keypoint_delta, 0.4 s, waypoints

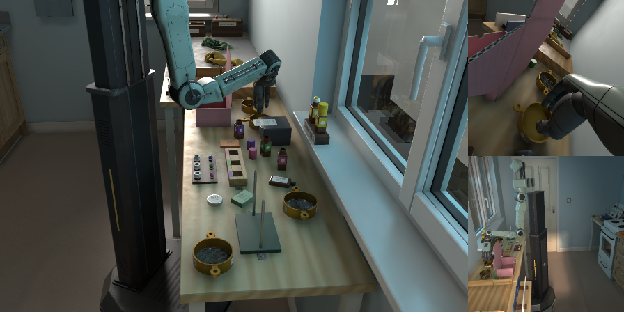R 116 682 1674, 0 100 0, -3 0 100, 34, tips 20 30 149, 27 82 150, 5 83 150, -16 83 145. Base. Camera 770, 1 48 88, 100 -2 0

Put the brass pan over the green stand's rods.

R499535501500500495501500504t500497500i500503499m500503500r500503500 B500500500
